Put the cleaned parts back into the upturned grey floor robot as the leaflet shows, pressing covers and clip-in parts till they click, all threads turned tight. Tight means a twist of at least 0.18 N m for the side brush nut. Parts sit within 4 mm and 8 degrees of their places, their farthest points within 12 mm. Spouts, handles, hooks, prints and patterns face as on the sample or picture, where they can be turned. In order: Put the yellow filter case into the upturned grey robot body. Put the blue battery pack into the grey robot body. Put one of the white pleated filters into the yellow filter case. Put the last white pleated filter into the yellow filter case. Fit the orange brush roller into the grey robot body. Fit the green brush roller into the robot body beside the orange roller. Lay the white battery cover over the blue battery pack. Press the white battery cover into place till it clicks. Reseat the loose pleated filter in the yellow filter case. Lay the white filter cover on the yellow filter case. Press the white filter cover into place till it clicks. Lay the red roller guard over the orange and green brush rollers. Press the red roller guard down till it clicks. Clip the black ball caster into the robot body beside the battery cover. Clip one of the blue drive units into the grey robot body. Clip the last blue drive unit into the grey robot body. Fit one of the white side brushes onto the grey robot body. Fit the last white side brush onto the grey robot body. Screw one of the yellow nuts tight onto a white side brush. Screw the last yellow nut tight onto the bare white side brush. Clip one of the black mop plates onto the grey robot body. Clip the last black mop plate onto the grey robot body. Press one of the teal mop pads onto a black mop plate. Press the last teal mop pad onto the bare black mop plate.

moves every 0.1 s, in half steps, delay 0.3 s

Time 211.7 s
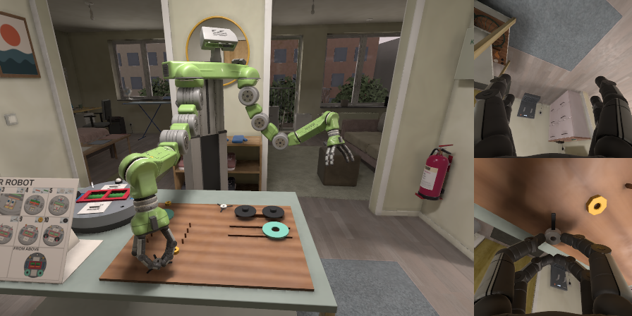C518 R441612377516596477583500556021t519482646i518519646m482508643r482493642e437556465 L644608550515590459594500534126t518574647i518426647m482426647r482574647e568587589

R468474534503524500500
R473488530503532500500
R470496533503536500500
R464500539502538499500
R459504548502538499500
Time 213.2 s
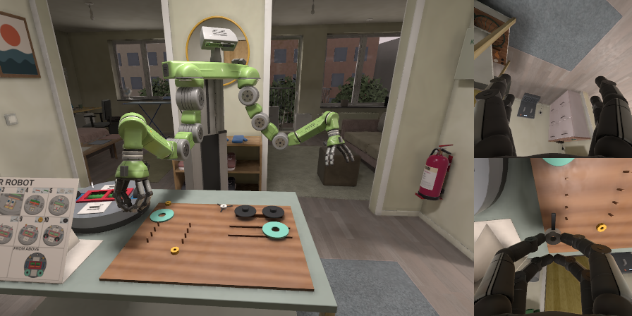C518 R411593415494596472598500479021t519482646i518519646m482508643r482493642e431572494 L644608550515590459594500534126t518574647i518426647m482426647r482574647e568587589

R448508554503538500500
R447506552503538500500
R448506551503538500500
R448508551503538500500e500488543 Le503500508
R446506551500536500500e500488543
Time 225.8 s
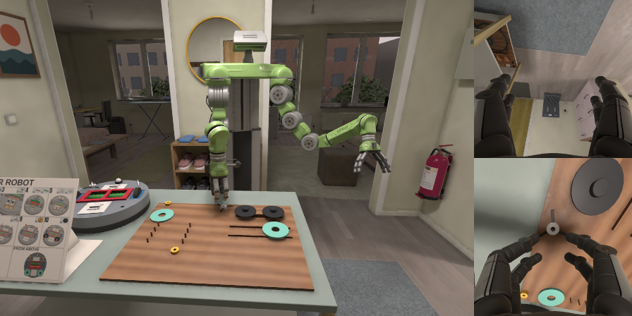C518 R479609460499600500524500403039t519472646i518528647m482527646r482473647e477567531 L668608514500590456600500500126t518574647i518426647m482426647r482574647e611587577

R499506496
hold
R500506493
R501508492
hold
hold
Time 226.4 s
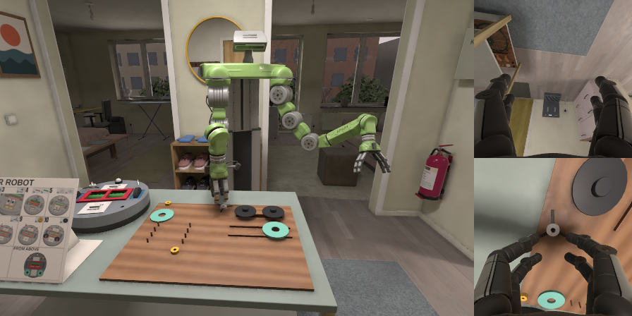C518 R478609460500600500524500403039t519472646i518528647m482527646r482473647e477568532 L668608514500590456600500500126t518574647i518426647m482426647r482574647e611587577

R499526496
R496548495
R496552495
R498544494
R499528496
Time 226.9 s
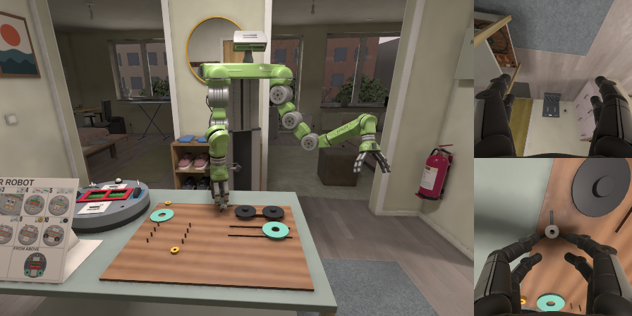C518 R479613460500600500524500403039t519472646i518528647m482527646r482473647e477570531 L668608514500590456600500500126t518574647i518426647m482426647r482574647e611587577

hold
hold
hold
Rt500502500i500497500m500498500r500503500
Rt500508500i500491500m500492500r500509500
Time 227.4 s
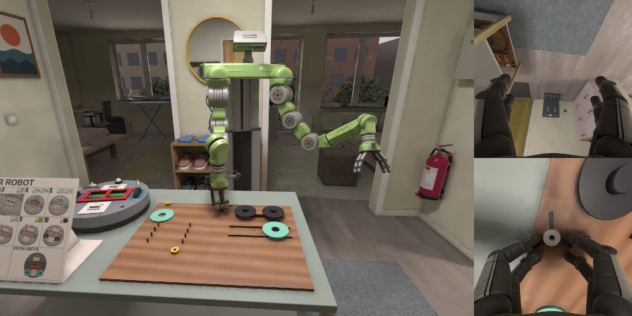C518 R478620460500600500524500403039t519472646i518528647m482527646r482473647e477574532 L668608514500590456600500500126t518574647i518426647m482426647r482574647e611587577

Rt500504500i500498500m500498500r500502500
Rt500504499i500493498m500493499r500507498
Rt500502500i500498500m500499500r500503500
Rt500504500i500496500m500496500r500505500
Ri500497501m500497501
Rt500501500i500496500m500496500r500503500
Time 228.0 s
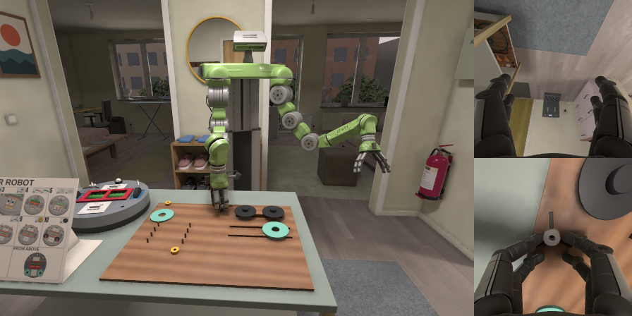C518 R478620460500600500524500403028t519478646i518522646m482522646r482478646e477574532 L668608514500590456600500500126t518574647i518426647m482426647r482574647e611587577

Rt500501499i500497499m500499499r500502499
Rt500505498i500492497m500495497r500507497
Rt500509497i500488495m500490496r500511496
Rt500510497r500510496
R499500496i500488496m500493498r500507498
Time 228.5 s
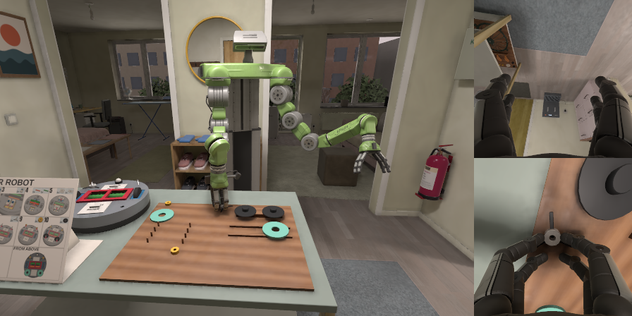C518 R478619460500600500524500403023t519480646i518519647m482517646r482484646e477574532 L668608514500590456600500500126t518574647i518426647m482426647r482574647e611587577

R499472496
R496440495t500509497
R489420498i500487496
R477414502502498499500e494430515 Le503502508
R463428508502490499500
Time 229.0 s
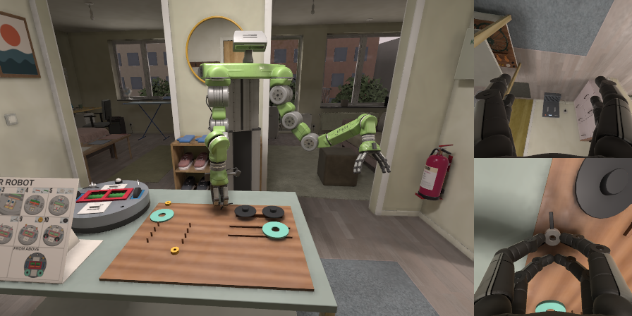C518 R478615460500600499524499403021t519482646i518518646m482508643r482494642e477573532 L668608514500590456600500500126t518574647i518426647m482426647r482574647e611587577

R451448512503482500500
R444468512503474500500
R440482513501466502500e484480529
R429496516501462502500e481494532
R422502519501462502500e478496531
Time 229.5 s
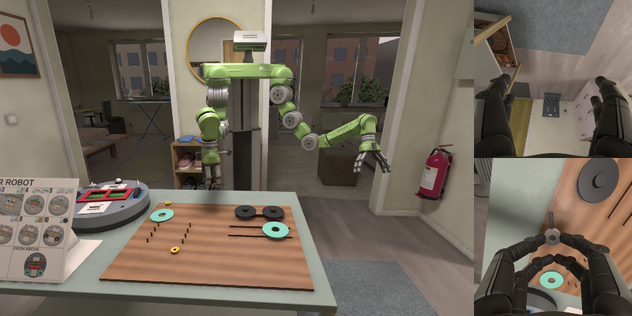C518 R469595463500600500533500406021t519482646i518518646m482508643r482494643e474559532 L668608514500590456600500500126t518574647i518426647m482426647r482574647e611587577

R416502521500462500500e477494532
R412506523502462499500e476496531
R410506523501460502500e476496528
R410506523501460502500e476494525
R411506522501462502500e476490525
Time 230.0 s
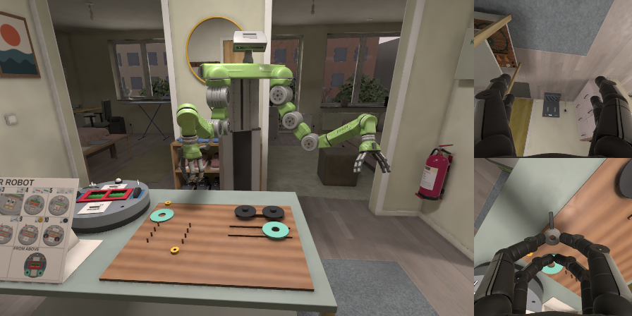C518 R449592469500600499564499423021t519482646i518518646m482508643r482494643e467557536 L668608514500590456600500500126t518574647i518426647m482426647r482574647e611587577

R411506522501462502500e476490521
R411506522501460502500e474490522
R412506523501462502500e472488519
R411504522501462502500
R411506522500462500500
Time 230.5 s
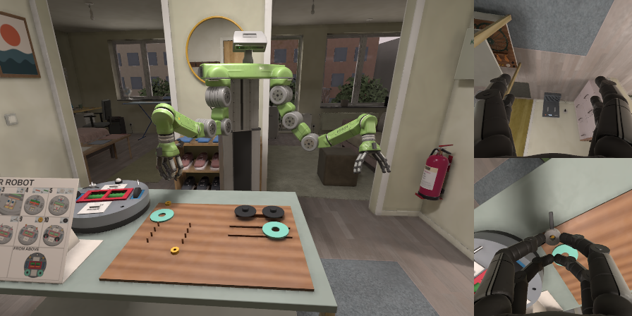C518 R425593476500600500587500451021t519482646i518518646m482508643r482494643e459557538 L668608514500590456600500500126t518574647i518426647m482426647r482574647e611587577

R410506523498462501500
R412504523500462503500
R424504519501462502500
R438508514501464502500
R447520512500476503500
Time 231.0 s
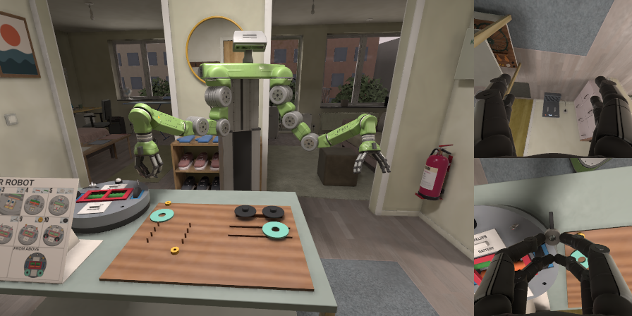C518 R401593484500600499599500485021t519482646i518518646m482508643r482494643e449554538 L668608514500590456600500500126t518574647i518426647m482426647r482574647e611587577

R453528510498488501500e485498516
R471520504e492494516
R489510498e501496514
R498506497501500502500e505500514
Re505498514
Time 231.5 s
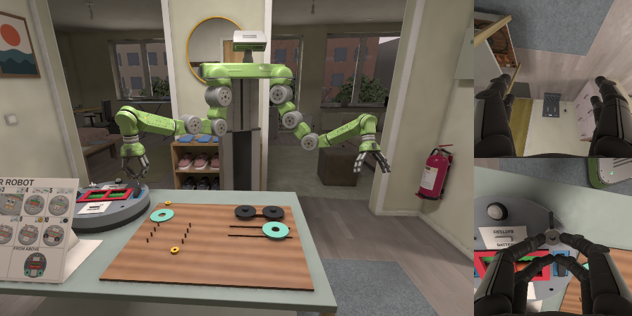C518 R386596488500600499600500508021t519482646i518518646m482508643r482494643e440551538 L668608514500590456600500500126t518574647i518426647m482426647r482574647e611587577

hold
R496506495
hold
hold
R496506495500502497500
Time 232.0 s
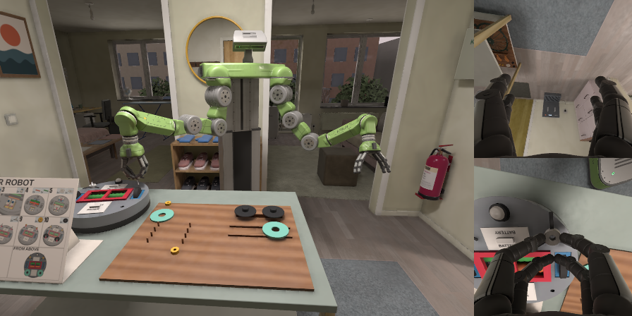C518 R386596489499600500600501508021t519482646i518518646m482508643r482494643e440551538 L668608514500590456600500500126t518574647i518426647m482426647r482574647e611587577

R496508495500504497500
R496508495502506499500
R496510495
R496514495500502497500
R498520497499502498500
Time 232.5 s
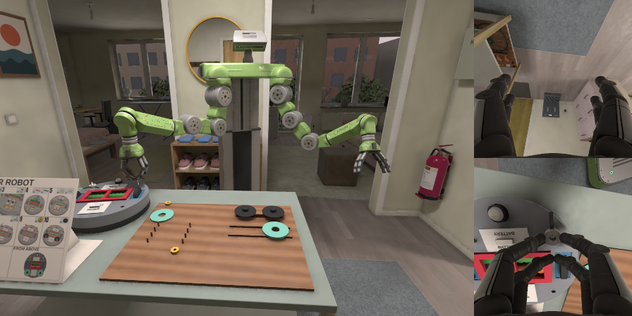C518 R386597488501600500600499506021t519482646i518518646m482508643r482494643e439551537 L668608514500590456600500500126t518574647i518426647m482426647r482574647e611587577

R498524497
R498522497
hold
hold
hold
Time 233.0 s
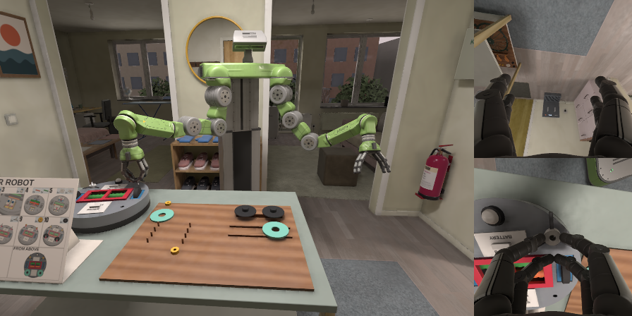C518 R386600489501600500600499504020t519481646i518518646m482508643r482494643e439553538 L668608514500590456600500500126t518574647i518426647m482426647r482574647e611587577

hold
hold
R496504495
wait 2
R496514495
R496524495
R498526497
R498522497
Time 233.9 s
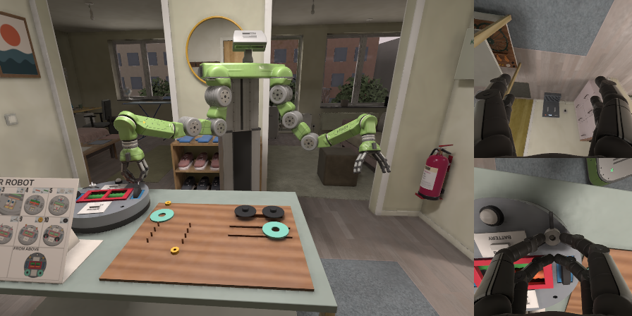C518 R386600488501600500600499504020t519481646i518518646m482508643r482494643e439554538 L668608514500590456600500500126t518574647i518426647m482426647r482574647e611587577

hold
R496508495
hold
hold
Rt500507498i500490497
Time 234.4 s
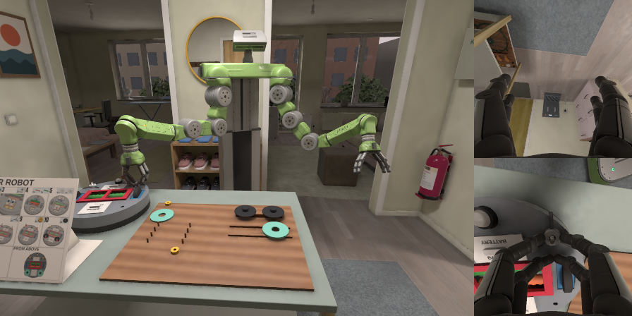C518 R386605488501600500600499504021t519481646i518518646m482508643r482494643e440556538 L668608514500590456600500500126t518574647i518426647m482426647r482574647e611587577

Rt500502499i500497499m500499500r500501500
R498506497t500499500i500501500m500501500r500499500
Rt500499500i500501500m500502500r500498500
Rt500498500i500502500m500502500r500498500
Rt500498500i500502500m500503500r500497500
Rt500494500i500506500m500509501r500491501
Rt500494500i500507500m500513503r500485503
Rt500496500i500505500m500513503r500485503
Rm500509502r500489502
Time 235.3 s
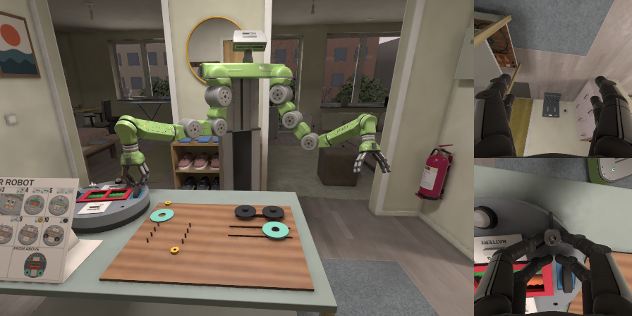C518 R386605488501600500600499504027t519478646i518521647m482511643r482492643e440556538 L668608514500590456600500500126t518574647i518426647m482426647r482574647e611587577

R496502495i500501500m500505501r500493501
R499480496m500503501r500496501
R505456494502498499500
R519456488502488499500
R531468482500476500500
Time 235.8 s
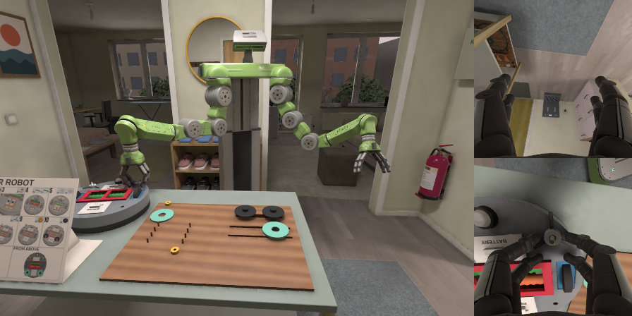C518 R386604488501600500600499504038t519473646i518527647m482525646r482475646e440556538 L668608514500590456600500500126t518574647i518426647m482426647r482574647e611587577

R538482477500462500500
R540494477500452500500
R544502475500448500500e530502513
R548506474502448499500e531508512
R554506472502448499500e530508510 Le502504509
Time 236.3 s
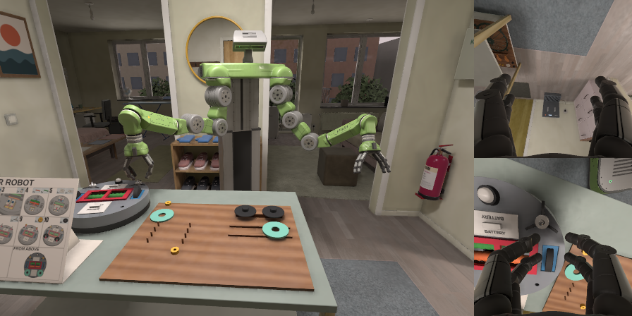C518 R394594485501600500596499526038t519473646i518527647m482527647r482473647e443550537 L668608514500590456600500500126t518574647i518426647m482426647r482574647e611587577

R554504472500446500500e532502513
R554506472500446500500e530506513 Le500500510
R551504472500448500500e530508513
R551506472500448500500e527506512
R550510473500448500500e528502514 L499502496
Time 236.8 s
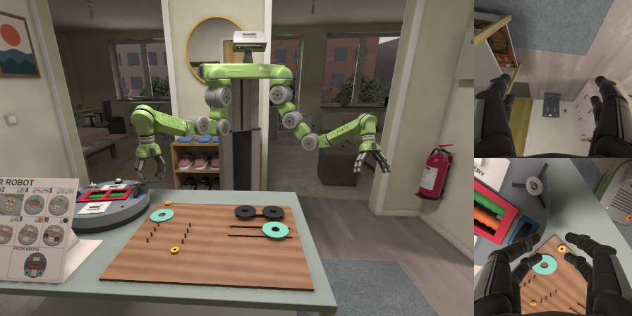C518 R408594479500600500572500570038t519473646i518527647m482527647r482473647e450552536 L668608514500590456600500500126t518574647i518426647m482426647r482574647e611587577

R540514477500450500500e522508513 Le502500509
R533522480499454498500e519510516
R531542482500466497500e518522517 Le500500510
R528560484502482499500e520526520
R518566487500492500500
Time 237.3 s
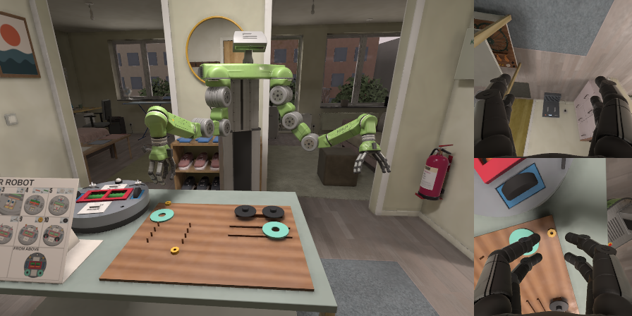C518 R422595473499600500531500595038t519473646i518527647m482527647r482473647e456556535 L668608514500590456600500500126t518574647i518426647m482426647r482574647e611587577

R508564491
R501542494
hold
R496506495
hold
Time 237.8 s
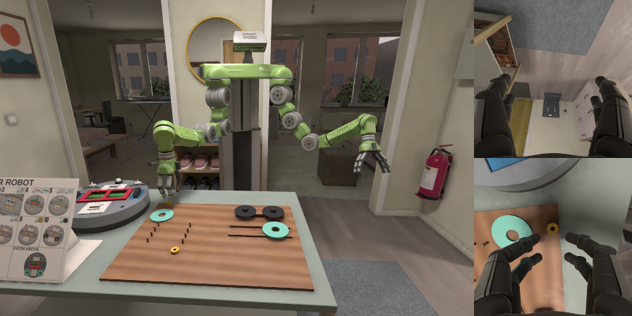C518 R427609471500600500518500598038t519473646i518527647m482527647r482473647e459563536 L668608514500590456600500500126t518574647i518426647m482426647r482574647e611587577

R498508494500502500500i500499500
R498528494500504500500t500503500i500494499m500494499r500506499
R496548495500506500500t500501500i500499500m500499500r500501500
R498552497t500503499i500495499m500495499r500505499
R498544497t500499500i500502500m500502500r500498500
R498528497
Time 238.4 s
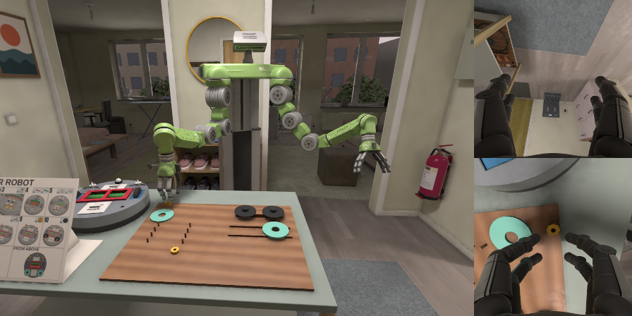C518 R427612471500600500520500598036t519474646i518526647m482526646r482474646e459565536 L668608514500590456600500500126t518574647i518426647m482426647r482574647e611587577

R498512497
hold
hold
Rt500502500i500498500m500498500r500502500
Rt500508500i500492500m500492500r500507500
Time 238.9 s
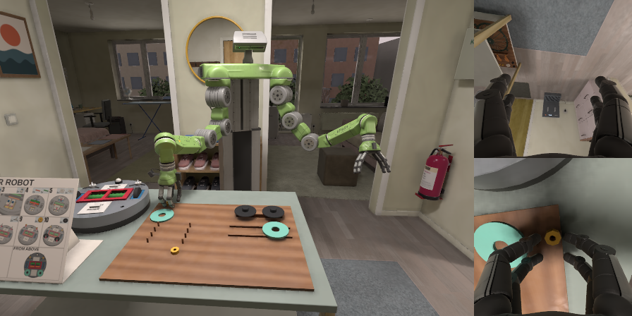C518 R427620471500600500521500598035t519474646i518525646m482525646r482475646e459570537 L668608514500590456600500500126t518574647i518426647m482426647r482574647e611587577

Rt500511500i500489500m500489500r500511500
Rt500511500i500489500m500489500r500511500
Rt500502500i500499500m500499500r500502500
Rt500502498i500495497m500498498r500501498
Rt500506497i500489495m500495497r500505497
Rt500508496i500487495m500491496r500508496
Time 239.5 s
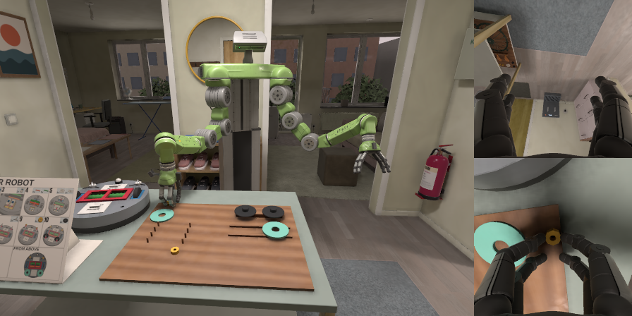C518 R427620471500600500521500598021t519482647i518519647m482516646r482483646e459570537 L668608514500590456600500500126t518574647i518426647m482426647r482574647e611587577

R498500494i500489496
R498474494t500510496i500487496m500494498r500506498
R498442497t500509497r500503500
R493422500m500498500
R487414502502498499500
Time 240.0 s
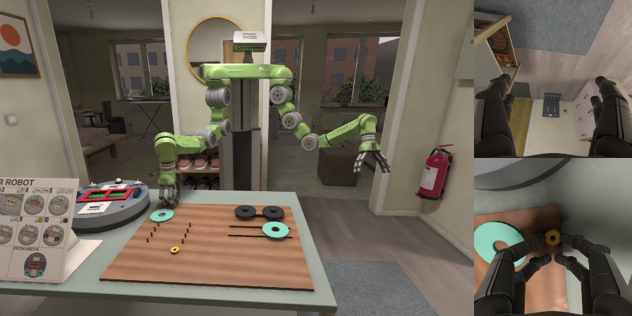C518 R427619471500600500521500598020t519482646i518518646m482509643r482491642e459570537 L668608514500590456600500500126t518574647i518426647m482426647r482574647e611587577

R474422509502492499500
R463438518500482500500e490454520
R450464527502472499500e487476522
R437486533503466500500e484488525
R430500537501464502500e482492529
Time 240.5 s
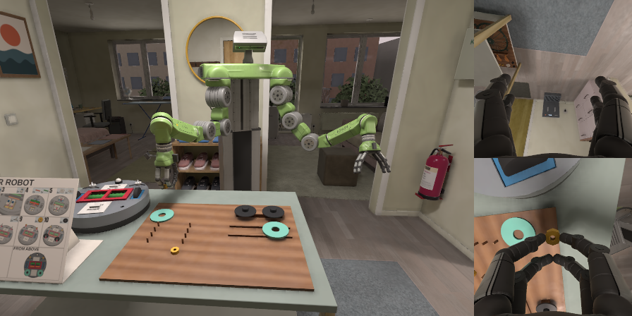C518 R424598473500600499519501598020t519482646i518518646m482507643r482492643e457558536 L668608514500590456600500500126t518574647i518426647m482426647r482574647e611587577

R427504540500462500500e481490532
R428506541500462500500e479492528
R427504540501464502500e478492527
R435506537501464502500
R443510530501466502500
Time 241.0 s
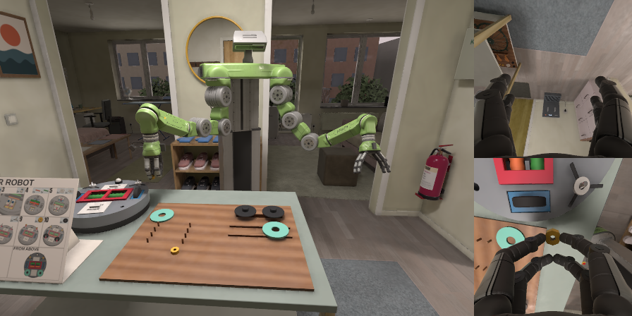C518 R408593483500600499488501599020t519482646i518518646m482507643r482492643e451555539 L668608514500590456600500500126t518574647i518426647m482426647r482574647e611587577

R452518523501476502500
R462526519500486500500
R477520510500494500500
hold
R498504497501500502500
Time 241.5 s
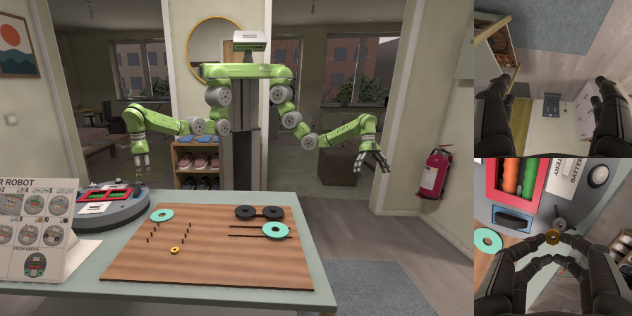C518 R392594493500600500459500591020t519482646i518518646m482507643r482492643e445554542 L668608514500590456600500500126t518574647i518426647m482426647r482574647e611587577

hold
R498506494
R496508495499500498500
R496508495499498496500
R495506496499498496500
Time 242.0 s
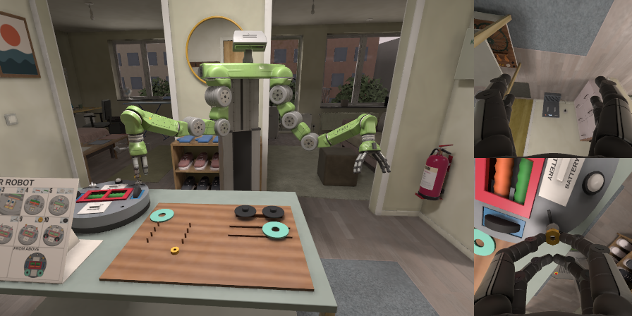C518 R390596495500600500456500590020t519482646i518518646m482507643r482492643e444555542 L668608514500590456600500500126t518574647i518426647m482426647r482574647e611587577

R495506496499500496500
R496508498499500496500
R498508497499498496500
R496512495
R496518495499500498500
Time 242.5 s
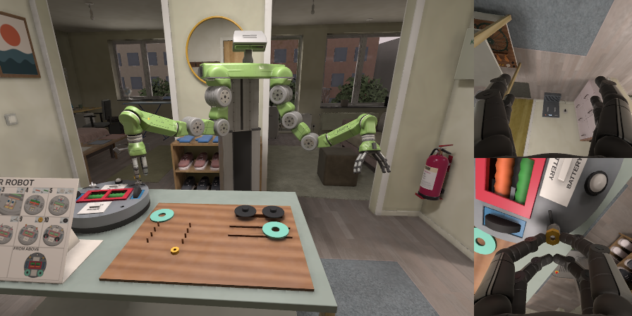C518 R390596495502600499455502589020t519482646i518518646m482507643r482492643e443555542 L668608514500590456600500500126t518574647i518426647m482426647r482574647e611587577

R496522495
R498520497
R498516497
hold
hold
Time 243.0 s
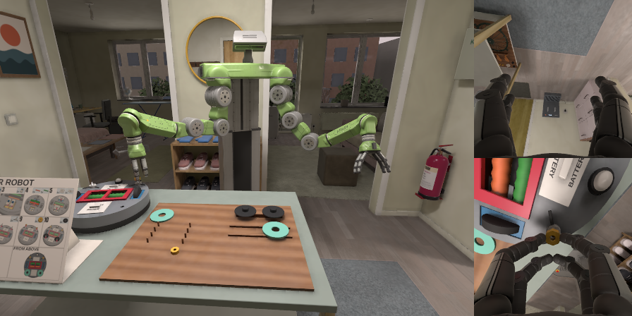C518 R389599495505600498455504589020t519482646i518518646m482507643r482492643e442556542 L668608514500590456600500500126t518574647i518426647m482426647r482574647e611587577

hold
R499506496501500502500
R499510496502500506500
R499510496503500508500
R500510493504506505500
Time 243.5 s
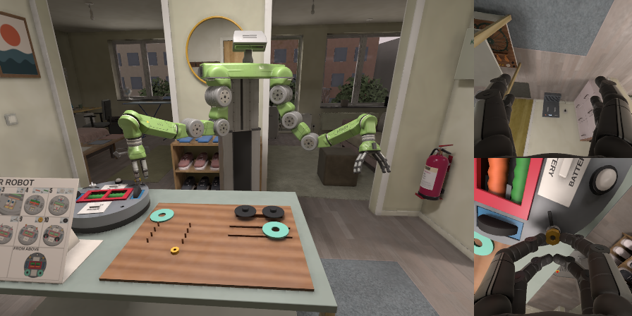C518 R389600495505600498455504589020t519482646i518518646m482507643r482492643e442557542 L668608514500590456600500500126t518574647i518426647m482426647r482574647e611587577

R500508487502542503500
R501508484501582502500
R500508480500600500500
R497506480499602498500
R493506480499602498500e496502501
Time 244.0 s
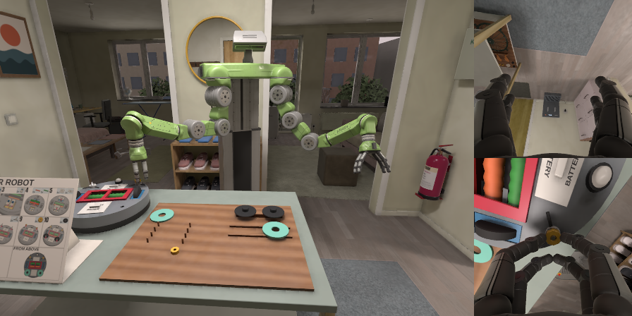C518 R390601494500600500467500594019t518483646i518518646m482507643r482492643e444559542 L668608514500590456600500500126t518574647i518426647m482426647r482574647e611587577

R491508482502602499500e496492501
R488506484502602499500e495492504
R486508485500604500500e495496506
R485508486500604500500
R483506490500604500500e493500508
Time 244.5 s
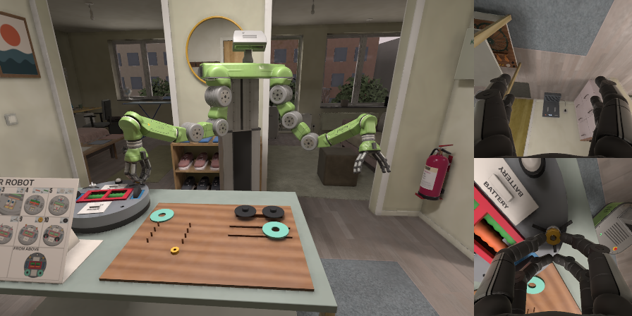C518 R389601490500600500557500582019t518483646i518518646m482507643r482492643e441561539 L668608514500590456600500500126t518574647i518426647m482426647r482574647e611587577

R482508493500604500500e494496512
R482508496499602498500e493502510 Le500502510
R482506499499602498500e494502512
R484508502500604500500e498500517
R485508504500604500500e500498517
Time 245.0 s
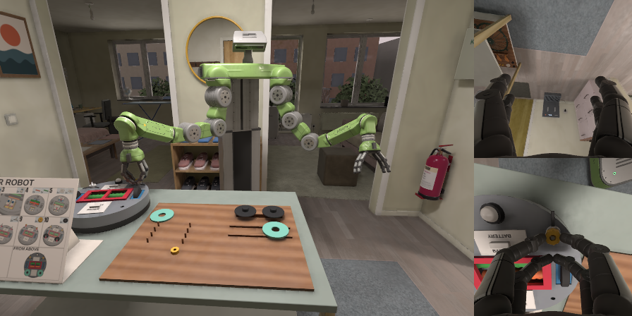C518 R385601488500600500600500499019t519483646i518518646m482507643r482492643e438561536 L668608514500590456600500500126t518574647i518426647m482426647r482574647e611587577

R488508507500604500500e500498520
R489506508500602500500e504498522
R492508509500602500500e504500522
R496508511500604500500e507504522
R498506511500604500500e508502524
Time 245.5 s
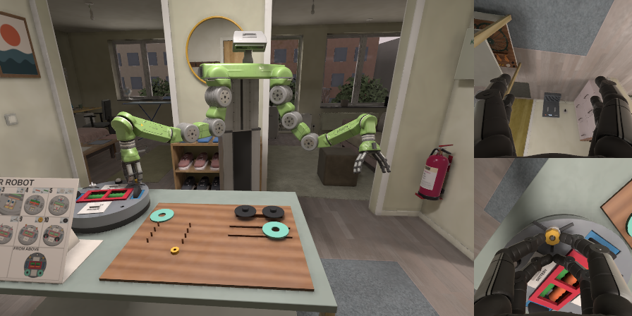C518 R382601490500600500556500417019t518482646i518517646m482507643r482492643e436562537 L668608514500590456600500500126t518574647i518426647m482426647r482574647e611587577

R500506510500604500500e510500523
R503508510500604500500e512498523
R506508508500602500500e516494525 Le498502511
R509508506500602500500e515498524
R511506504500604500500e516504521
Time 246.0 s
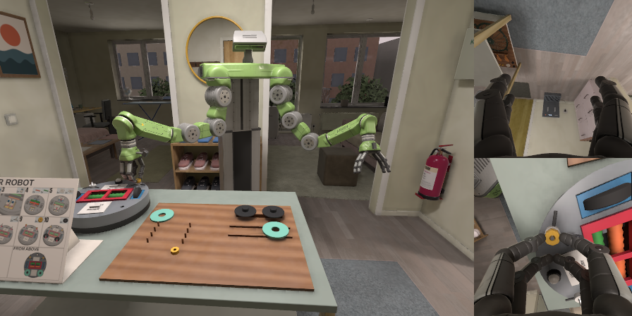C518 R381601494500600500463500407019t518482646i518517646m482507643r482492643e437563539 L668608514500590456600500500126t518574647i518426647m482426647r482574647e611587577

R511506502500604500500e514508519
R513508498500604500500e514510519
R512508496500596500500e511514514 Le502504509
R506506495502560499500
hold
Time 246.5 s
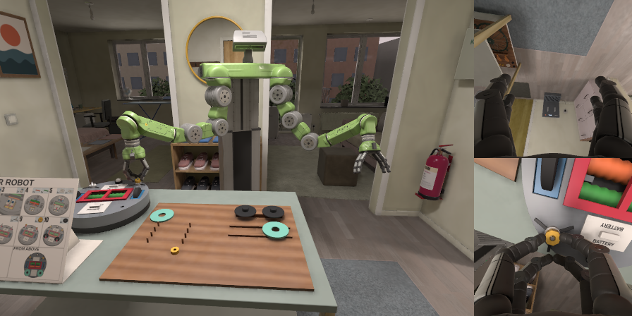C518 R385601497499600500403499477019t518482646i518518646m482507643r482492643e440564542 L668608514500590456600500500126t518574647i518426647m482426647r482574647e611587577

R499508496500502500500
R498508497500500500500
hold
Rt500507498i500490497
Rt500502499i500496499m500499500r500501500
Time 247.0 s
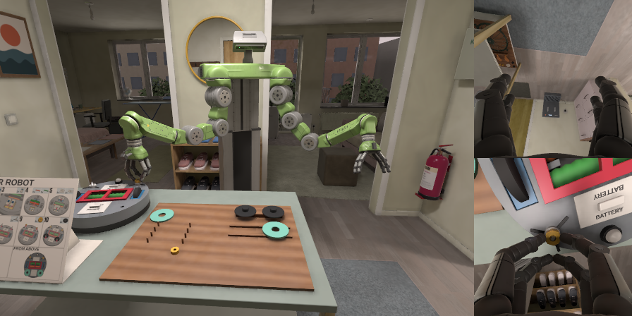C518 R387601497500600500403500523019t518483646i518518646m482507643r482492643e441566542 L668608514500590456600500500126t518574647i518426647m482426647r482574647e611587577

Rt500499500i500501500m500501500r500499500
Rt500499500i500501500m500502500r500498500
Rt500498500i500502500m500502500r500497500
R496506495t500498500i500502500m500503500r500497500
Rt500496500i500503500m500504500r500496500
Rt500498500m500507501r500494501
Ri500501500m500510503r500492503
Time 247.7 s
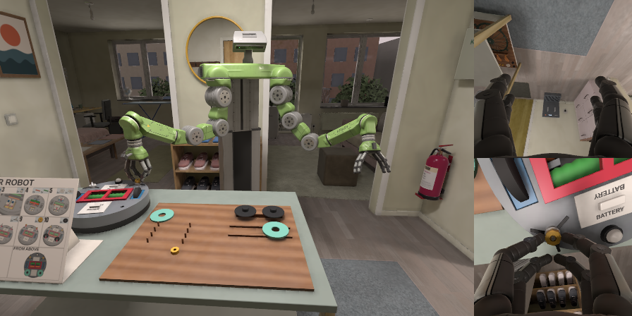C518 R387602497500600500403500523024t518480646i518521647m482508643r482490643e441566542 L668608514500590456600500500126t518574647i518426647m482426647r482574647e611587577

Rm500509503r500492503
R496506495500492500500t500499500m500507502r500493502
R490506497500454500500m500504501
R485506496500414500500m500503501r500497501
R481504494500396500500
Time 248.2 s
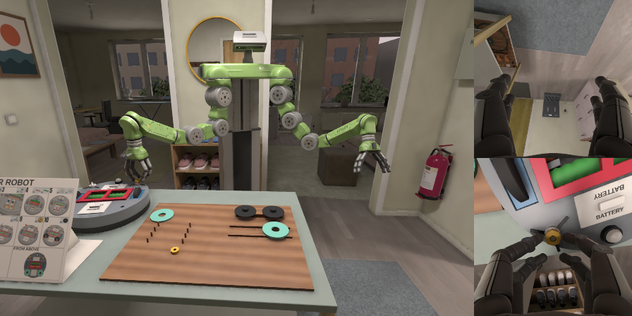C518 R387602497500600500403500522029t518478646i518523647m482519645r482481646e441566542 L668608514500590456600500500126t518574647i518426647m482426647r482574647e611587577

R480504490500392500500
R483506488500392500500
R485506486500392500500e499468508 Le499502508
R487504482500392500500e499468506
R490504480500392500500e499470506 Le498502511
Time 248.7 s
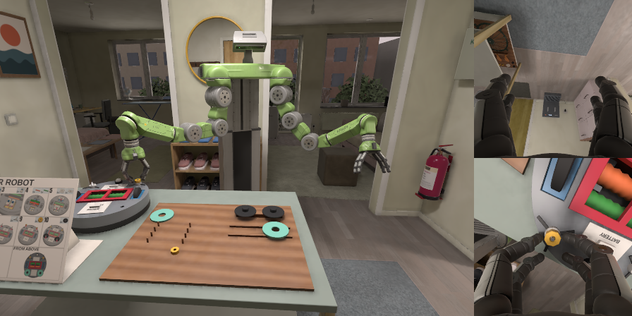C518 R383602496500600500418500442030t518477646i518523647m482522647r482477647e439562541 L668608514500590456600500500126t518574647i518426647m482426647r482574647e611587577

R494506479500392500500e502472506 Le500506510
R497506480500392500500e505476506
R500504480500392500500e506476508 Le500500510
R503504480500390500500e509488508
R508506484500390500500e510498510
